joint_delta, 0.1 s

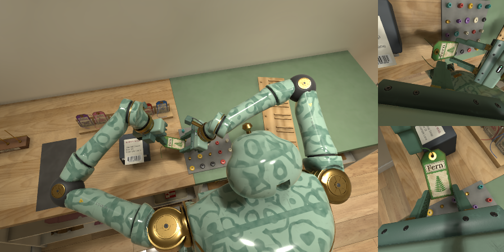R joints 122 12 -106 117 86 -48 57, 425 116 118, 19 58 -79, 95 -31 0, 49. L joints 100 60 -69 119 -100 108 9, 429 193 173, -13 -41 -90, -28 -86 43, 0. Torso joints 205. Base. Camera 28 221 964, 48 -15 -86, -26 -97 2

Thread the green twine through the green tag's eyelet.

R500500500500500500500491 L499500499498500500499526 B500500500
